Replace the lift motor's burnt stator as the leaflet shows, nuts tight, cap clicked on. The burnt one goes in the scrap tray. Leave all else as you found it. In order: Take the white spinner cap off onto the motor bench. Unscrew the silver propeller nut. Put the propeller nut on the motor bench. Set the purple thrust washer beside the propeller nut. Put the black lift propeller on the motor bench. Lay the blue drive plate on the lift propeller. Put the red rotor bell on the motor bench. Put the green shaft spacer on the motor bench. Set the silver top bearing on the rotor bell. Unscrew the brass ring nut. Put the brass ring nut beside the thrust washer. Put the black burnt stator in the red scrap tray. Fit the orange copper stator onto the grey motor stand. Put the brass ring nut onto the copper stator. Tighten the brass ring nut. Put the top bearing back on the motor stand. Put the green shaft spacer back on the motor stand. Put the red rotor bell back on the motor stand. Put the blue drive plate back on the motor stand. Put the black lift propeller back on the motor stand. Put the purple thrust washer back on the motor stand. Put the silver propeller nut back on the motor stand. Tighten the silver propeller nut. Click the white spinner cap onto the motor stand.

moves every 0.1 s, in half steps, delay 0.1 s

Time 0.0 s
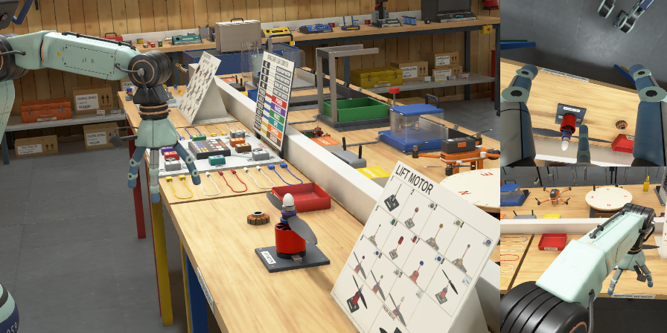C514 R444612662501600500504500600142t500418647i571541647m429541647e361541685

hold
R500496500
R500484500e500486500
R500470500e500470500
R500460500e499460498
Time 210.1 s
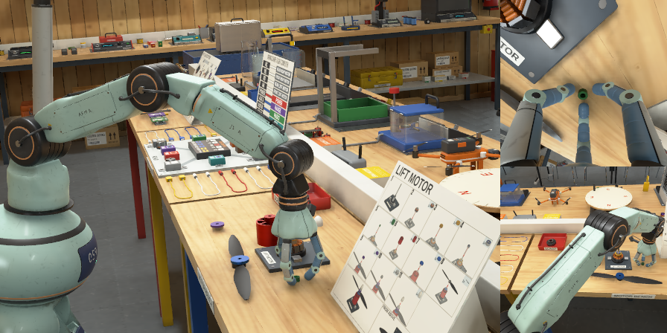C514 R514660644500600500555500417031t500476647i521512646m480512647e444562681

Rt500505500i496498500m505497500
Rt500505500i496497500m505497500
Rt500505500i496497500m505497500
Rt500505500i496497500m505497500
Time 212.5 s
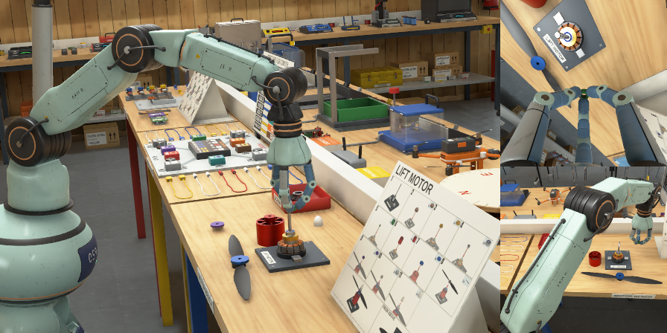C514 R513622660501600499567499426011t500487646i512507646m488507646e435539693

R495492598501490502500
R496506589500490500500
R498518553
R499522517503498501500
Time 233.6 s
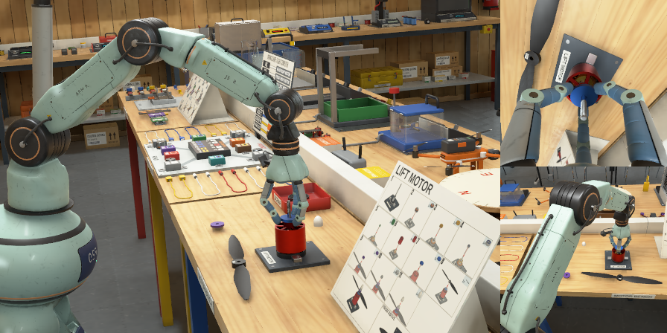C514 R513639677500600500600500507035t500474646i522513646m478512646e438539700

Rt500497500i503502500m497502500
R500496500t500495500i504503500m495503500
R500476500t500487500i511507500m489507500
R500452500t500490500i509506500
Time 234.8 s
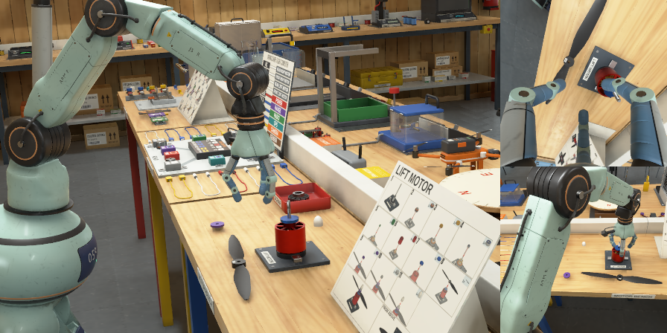C514 R491626671501600500599499513062t500461647i534520647m466519646e421522701

R464586490501494502500
R477590494500494500500
R487582498498494501500
R493568498498496501500
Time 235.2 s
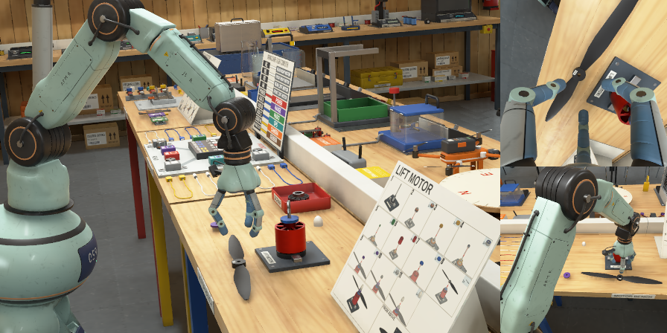C514 R485645670500600500598500518062t500461647i534520647m466519646e425526697

R497550499500498500500
R500534500
R500518500
hold
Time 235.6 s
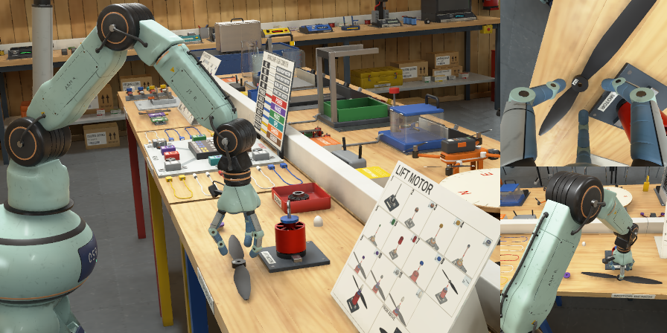C514 R485654670500600500598500518062t500461647i534520647m466519646e429530696

hold
R499514498
R497528499500502500500
R497530499
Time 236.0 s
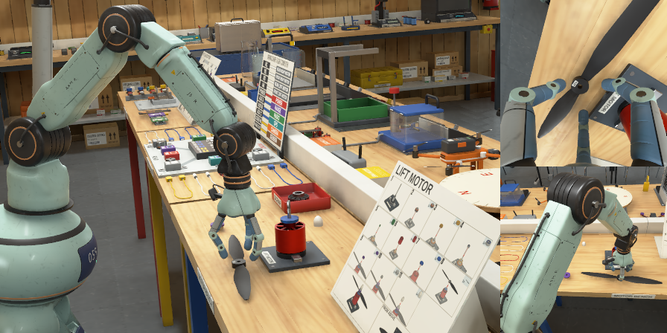C514 R485657669500600500598500518062t500461647i534520647m466519646e430532695

R500524500
R500514500
hold
hold
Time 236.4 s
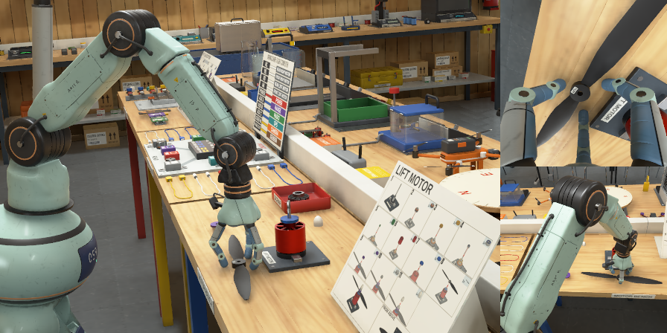C514 R485660669500600500598500518062t500461647i534520647m466519646e431534694

Rt500505500i496498500m504498500
hold
Rt500505500i496498500
Rt500505500i496497500m504498500
Rt500505500i496497500m504498500
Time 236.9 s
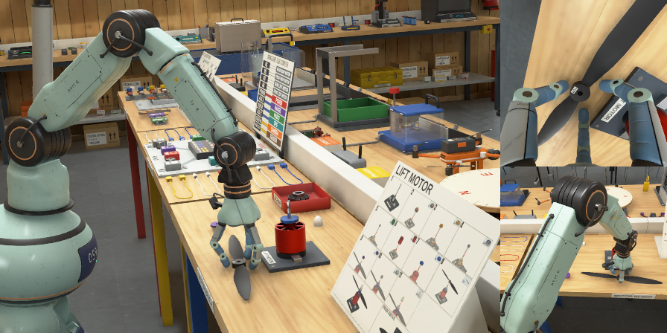C514 R485660669500600500598500518052t500467647i530517647m470517646e431534694

Rt500505500i496497500
Rt500505500i496498500m504498500
Rt500505500i496498500m504498500
Rt500505500i496498500
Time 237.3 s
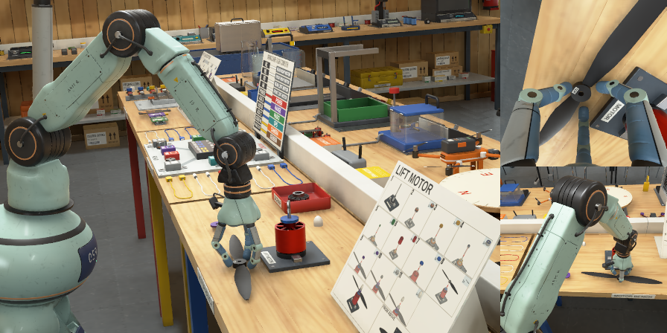C514 R485660669500600500598500518043t500472647i526515647m474515646e431534694

Rt500505500i496498500m504498500
Rt500505500i496497500m503498500
Rt500500499i496497500m503497500
Rt500499499i495497499m504497500
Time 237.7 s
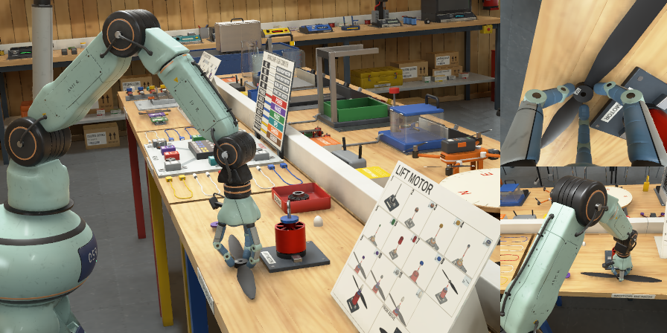C514 R485660669500600500598500518035t500476647i522513647m477514647e431534694

Ri495496499
Ri495497500m504497500
Ri500499500m504497500
Rm504497500
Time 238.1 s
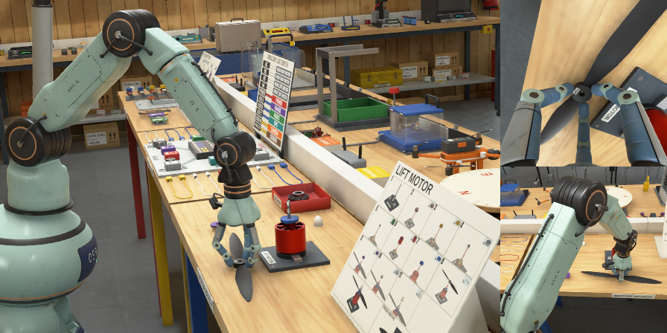C514 R485660669500600500598500518030t500474647i518511647m481511647e431534694

Rt500501500m504497500
Rm505497500
Rm505497500
Rt500501500m506496500
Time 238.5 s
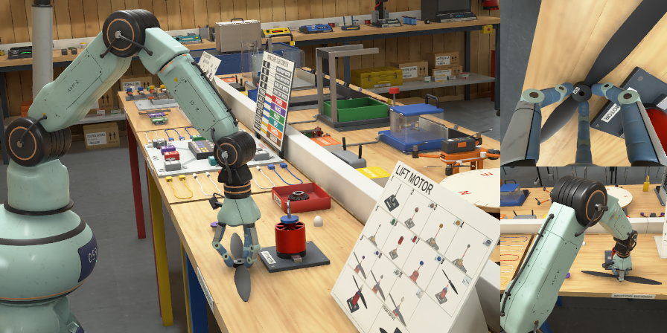C514 R485660669500600500598500518029t500473647i520511647m485509648e431534694

Rm504497499
Rt500505499i494497498m505497497
Rt500508497i490495496m508495495
Rt500508497i489494495
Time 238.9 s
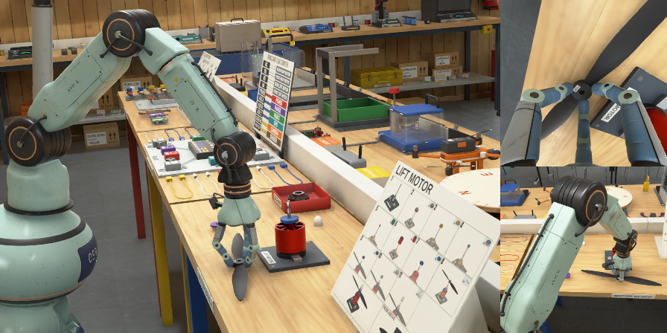C514 R485660669500600500598500518026t500474647i519511647m487508647e431534694

Ri491494496
hold
hold
R500476500
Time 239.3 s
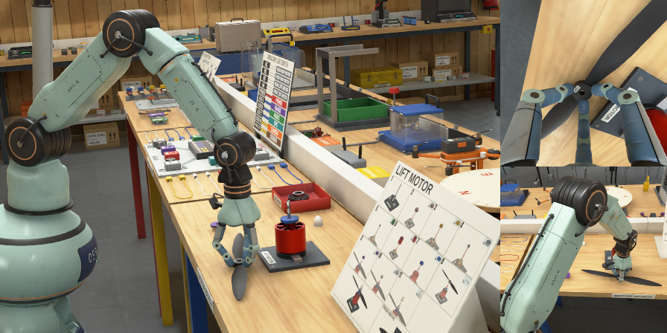C514 R485660669500600500598500518025t500475647i518511647m487508647e431534694

R500450500
R503422501500498500500
R507406502500496500500
R513400502500494500500
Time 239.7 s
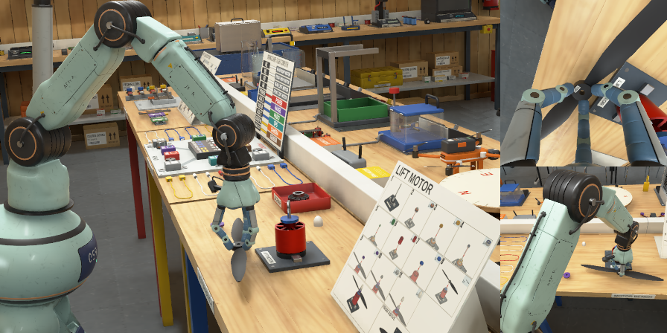C514 R485644669500600500598500519025t500475647i518511647m487508647e425526697

R523402506500494500500
R538410509500494500500i493493496m508496496
R555422514501494502500
R575446519501494502500
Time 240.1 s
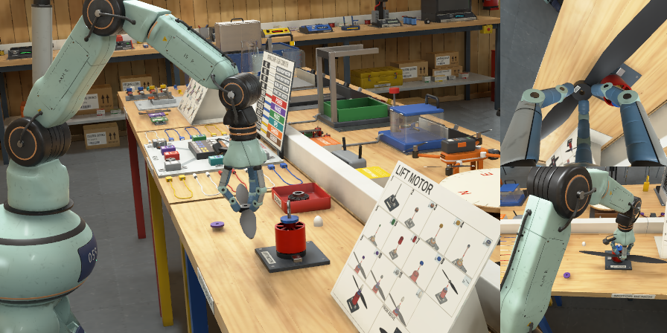C514 R493624672500600500597500524025t500474647i519511646m488508646e422522701

R588470521500494500500m506496496
R591494522500494500500
R580508521500494500500m505495497
R548520512
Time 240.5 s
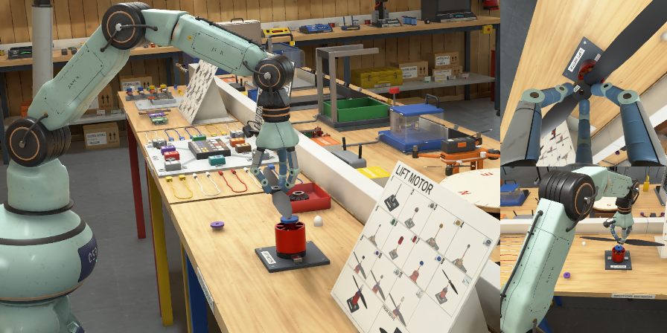C514 R510620675499600500596501527025t500474647i519511646m489508646e430530701

R516524503
R500514500t500506498i494494497m503497498
R498504501i495494498m502497499
hold
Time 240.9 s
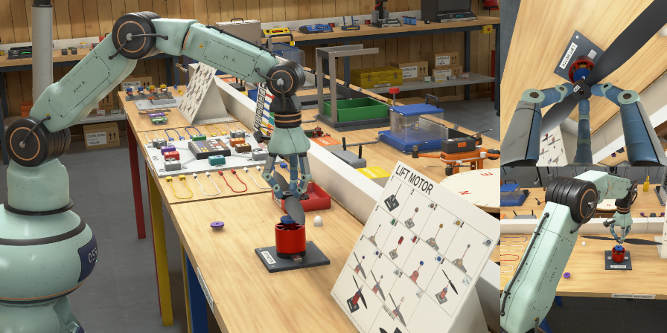C514 R514624677500600500596500528025t500474647i518511646m488508646e435535701

Rm501497499
Ri495494497m502497499
R500502500
R502504499
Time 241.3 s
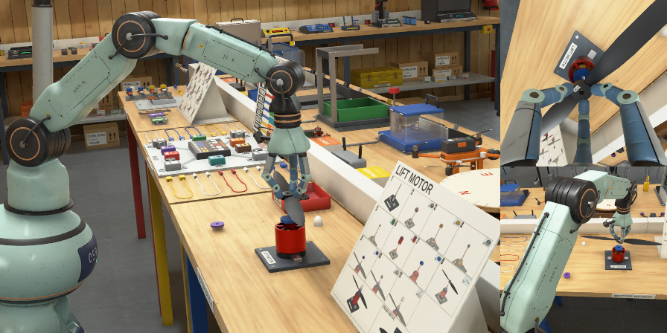C514 R514624677500600500596500528025t500474647i518511647m487508647e435535701

R502506499
R500506500
R498508501
R500506500
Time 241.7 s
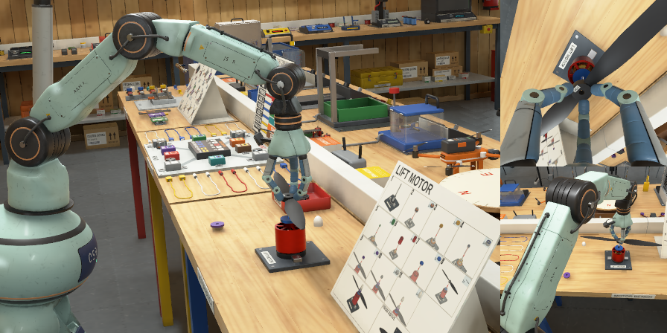C514 R514626677500600500596500528025t500474647i518511647m487508647e435536701

R500504500
hold
hold
R500522500
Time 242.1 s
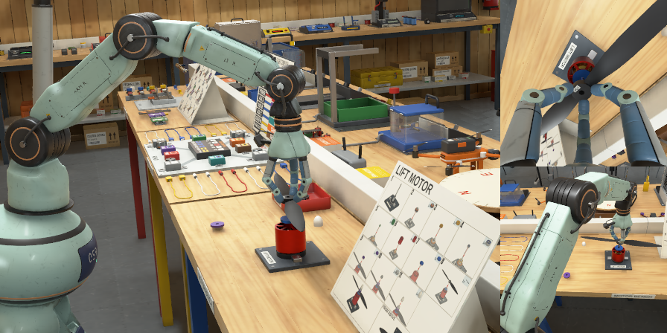C514 R514626677500600500596500528025t500474647i518511647m487508647e436536701

R500544500
R500548500
R500536500
R500518500
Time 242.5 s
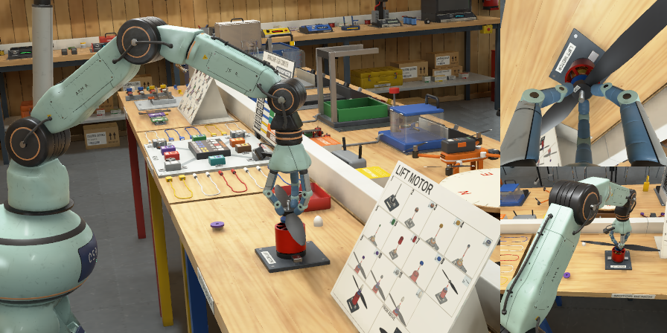C514 R514635677500600500596500528025t500474647i518511646m487508647e438539700

R500506500
hold
hold
R500500500t500503499i498497499m501498499
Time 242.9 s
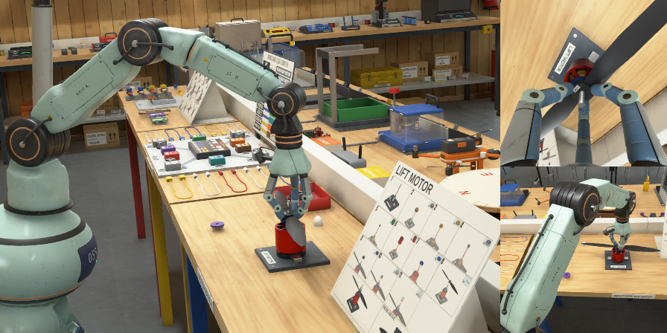C514 R514636677500600500596500528025t500474647i518511646m487508647e438539700

R500498500t500501500i500500501m500500501
Rt500498500i502501500m498501500
R500496500t500496500i504502500m496502500
R500476500t500489499i510505499m485508499
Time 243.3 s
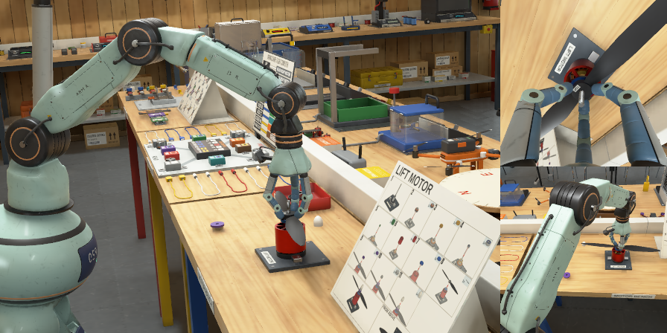C514 R514635677500600500596500528029t500472647i520512647m486509647e438539700

R500452500t500489500i510506500m484509500
R500436500t500496500i507504500m487507500
R497432503t500502500
R483456520500496500500
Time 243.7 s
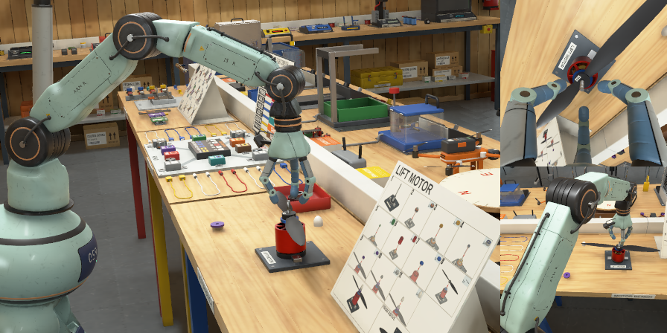C514 R514623677500600500596500528052t500464647i529517647m471517647e434535701

R467482542500492500500
R459496550500490500500
R458498553500490500500
R450500562501490502500
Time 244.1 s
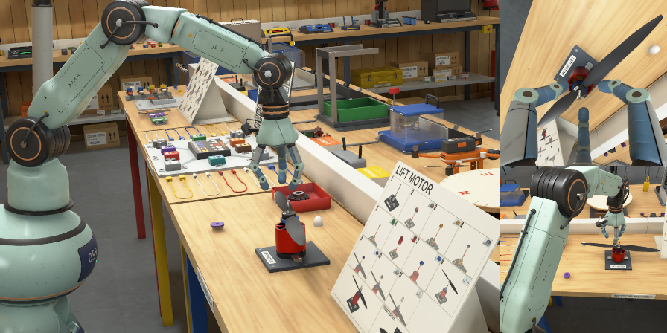C514 R506620687501600499594499535052t500466647i529517647m470517647e427526706

R441502573501488502500
R440506575500488500500
R440508577500486500500
R438512578503486501500
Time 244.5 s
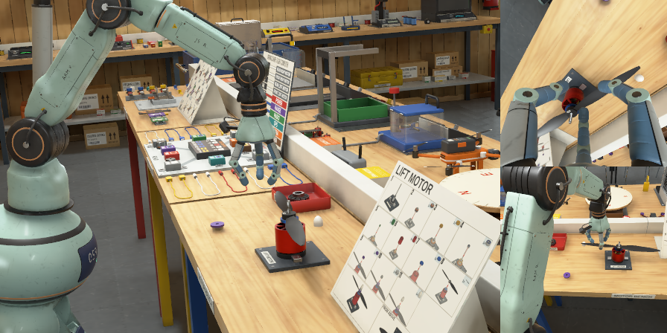C514 R495621701501600499591499542052t500466647i529517647m470517647e420519712

R440518575503488501500
R441524573501488502500
R441530573501486502500
R444538570501486502500
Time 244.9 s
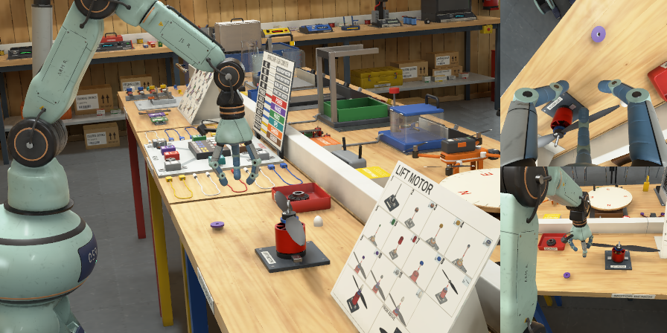C514 R482626718501600499586500551052t500466647i529517647m470517647e411513718

R449548564500488500500
R455562556502488499500
R462572547503486501500
R474572531501486502500
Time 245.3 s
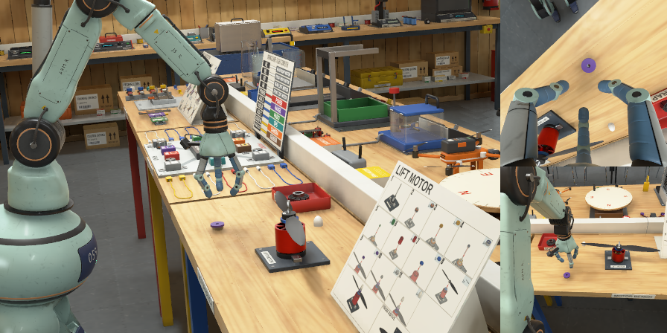C514 R470640733500600500580500561052t500466647i529517647m470517647e412514724

R484568517500488500500
R494552508502494499500
R499534503
R500516500
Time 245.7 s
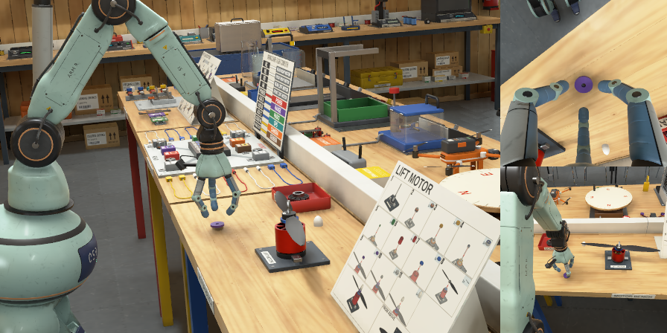C514 R468651735500600500576500565052t500466647i529517647m470517647e419518726

hold
hold
hold
R499514498
R501530497
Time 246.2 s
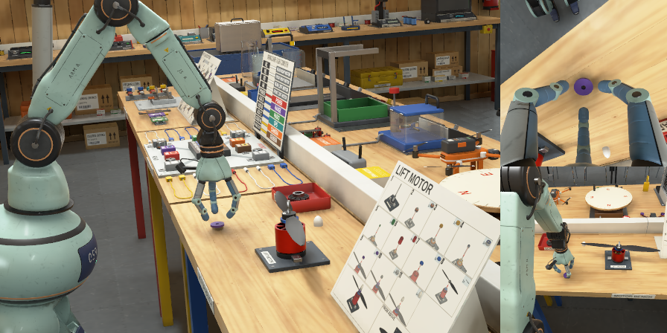C514 R468653735500600500576500565052t500466647i529517647m470517647e420519726

R502530499
R500524500
R498514501
hold
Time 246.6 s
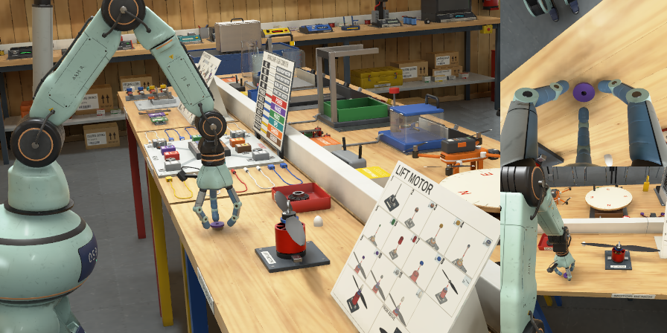C514 R468659735500600500576500565052t500466647i529517647m470517647e424522727

hold
hold
Rt500505500i496497500m505497500
hold
Rt500505500i496497500
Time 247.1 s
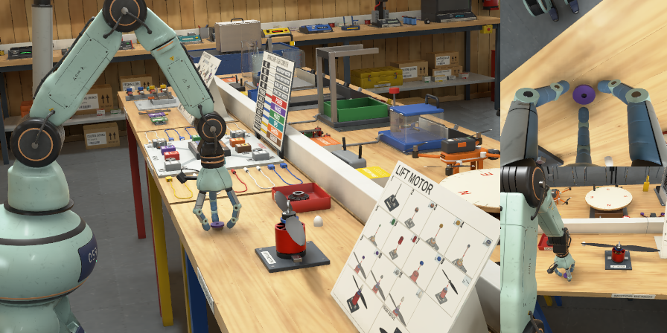C514 R468659735500600500576500565045t500470647i527515647m473515647e424522727

Rt500505500i495498500m505497500
Rt500505500i495498500m505497500
Rt500505500i495498500
Rt500505500i495497500m505497500
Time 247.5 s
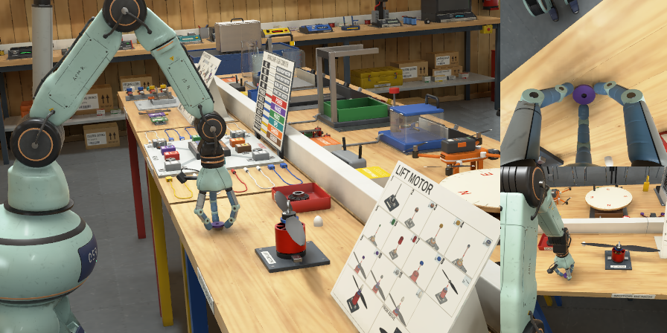C514 R468659735500600500576500565034t500475647i522513647m478512647e424522727

Rt500505500i496497500m505497500
Rt500501499i498499499m502499499
Rt500504498i494496497m506496497
Rt500506497i491495495m509495495
Ri491495496
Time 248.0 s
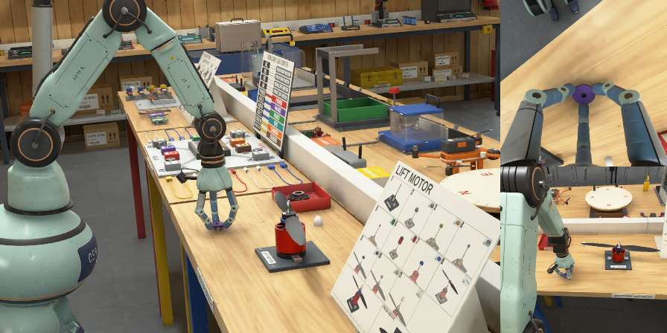C514 R468659735500600500576500565031t500476647i521512647m480512647e424522727

hold
Rm507496497
hold
hold
R500476500
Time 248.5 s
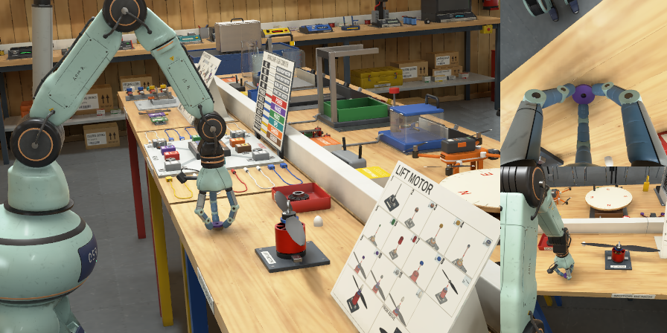C514 R468659735500600500576500565030t500477646i520511646m480511646e424522727

R502450499500498500500
R506426492500492500500
R514412483500486500500
R526414469501484502500
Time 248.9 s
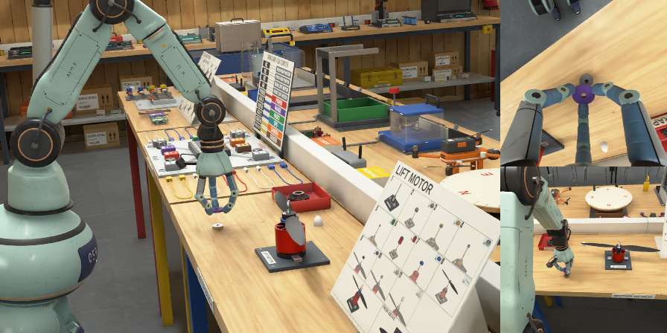C514 R469646734501600500574499568030t500477646i520512646m480511646e417517725

R538422453501484502500
R549434441500484500500
R553448433498484501500
R557460428498484501500
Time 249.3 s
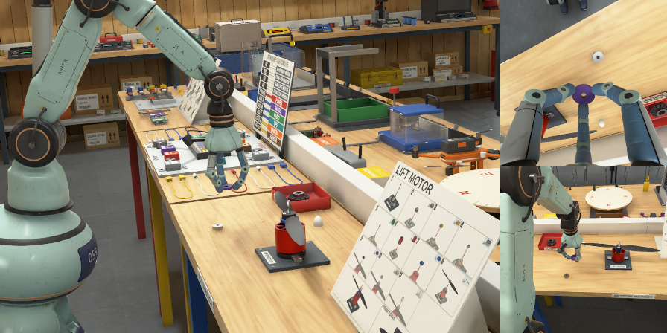C514 R478630723500600501565499576030t500477646i520512646m480511646e410512721

R560470425500486500500
R564478422500486500500
R563482420498484501500
R563488420497484499500t500507497i493495497m508497497
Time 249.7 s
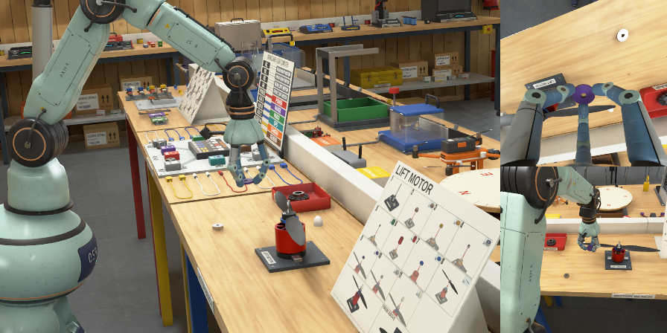C514 R492623704499600500554500584030t500477646i520512646m480511646e418518714

R562492422499484498500
R563496420499484498500
R564500422499484498500
R559506425500484500500
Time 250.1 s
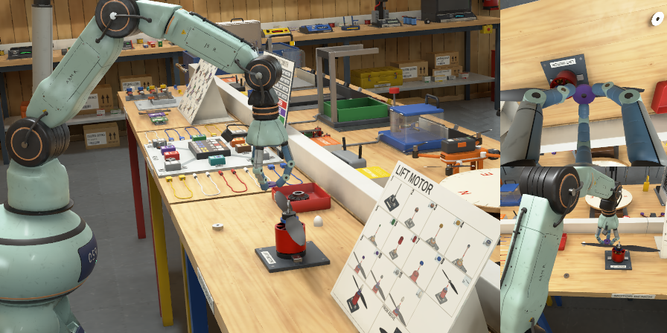C514 R506622686500600501543500590030t500477646i521511646m481512646e428527706

R549510437498486501500
R530518461
R509522489499498498500
R500514500
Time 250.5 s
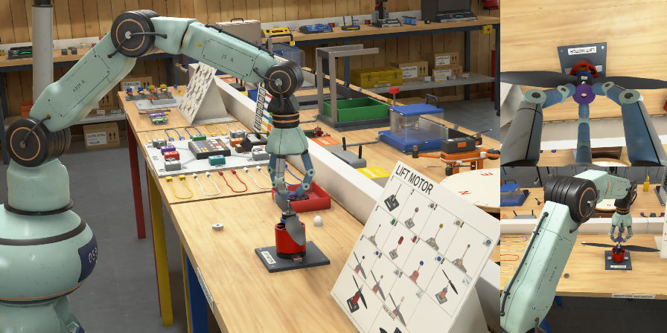C514 R513625677499600500537500593030t500477646i521511646m481512646e435535701

R499506503
Rt500506498i491495496m507495497
hold
hold
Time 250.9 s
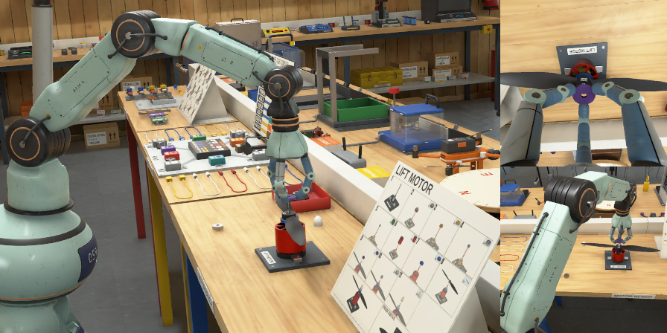C514 R513626677500600500537500593030t500477646i520512646m481511646e435535701

R502500499
R502502499
R500506500
R500506500
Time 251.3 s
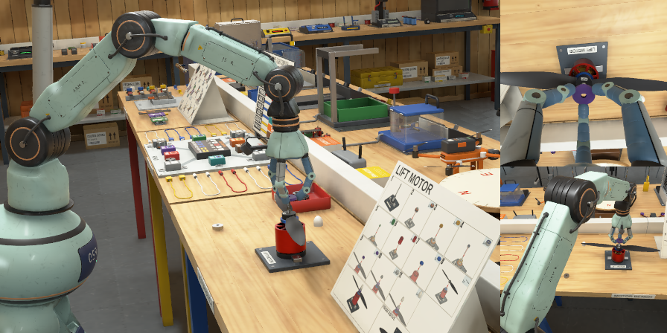C514 R513627677500600500537500593030t500477646i520511646m480511646e435535701

R500506500
R500506500
hold
R500502500
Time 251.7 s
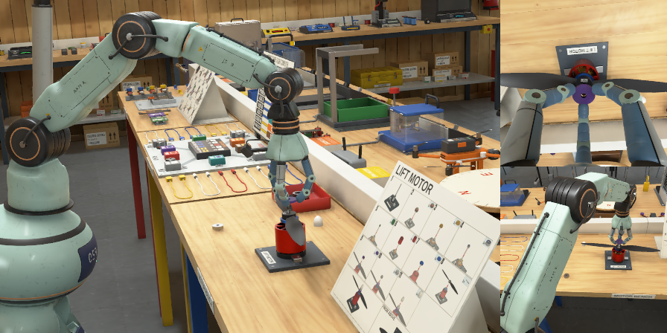C514 R513628677500600500537500593030t500477646i520512646m480511646e435535701

hold
hold
R500514500
R500528500
R500530500
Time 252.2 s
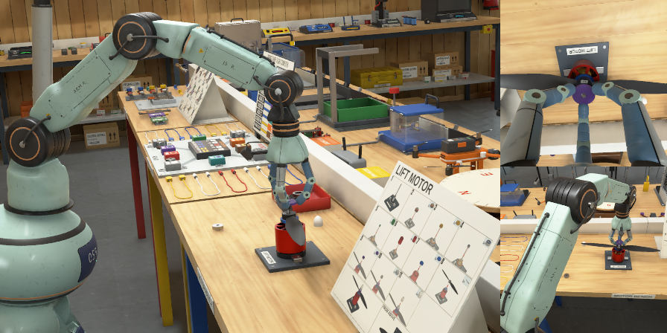C514 R513631677500600500537500593030t500477646i520512646m480511646e436537701

R500522500
R500512500499500498500
hold
hold
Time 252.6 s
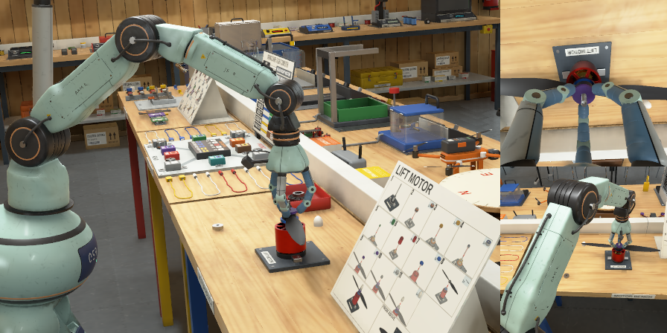C514 R513634677500600500537500593030t500477646i520511646m480511646e436537700

hold
Rt500503499i496497499m504498499
R500498500t500499500i499500500m501500500
Rt500498500i502501500m498501500
R500494500t500496500i504502500m496502500
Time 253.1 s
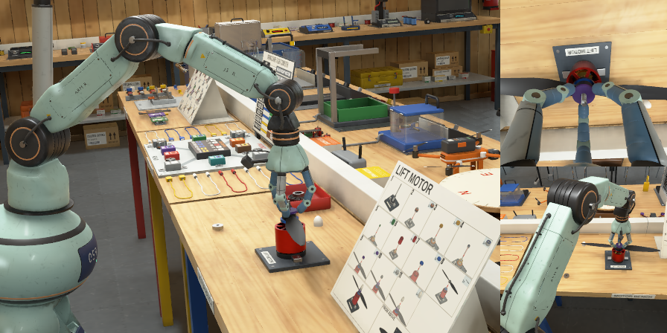C514 R513634677500600500537500593031t500476646i521512647m480511647e436537700

R500472500t500495500i505503500m494503500
R500450500m495503500
R500440500t500497500m497502500
R497444503
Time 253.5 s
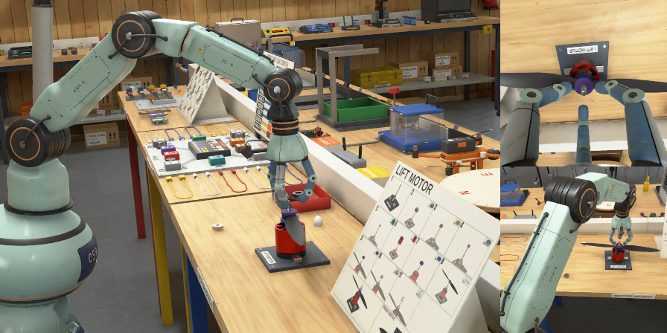C514 R513625677501600500537500593043t500471646i526515647m474514647e434534701

R477466528501496502500
R458490555501492502500
R448498568500490500500
R446500569500490500500
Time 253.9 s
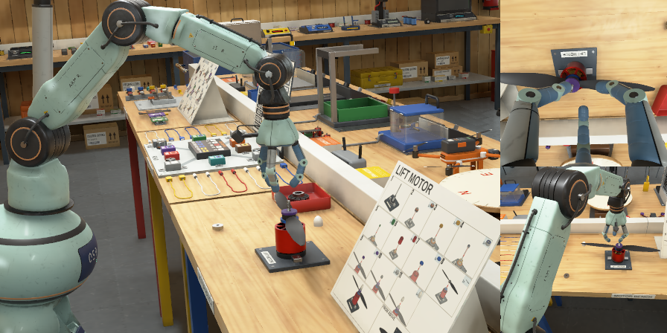C514 R505620687501600500532500595044t500470646i526515647m474515647e427526706

R441502573500488500500
R437506580501488502500
R434510583501488502500
R434516585501488502500
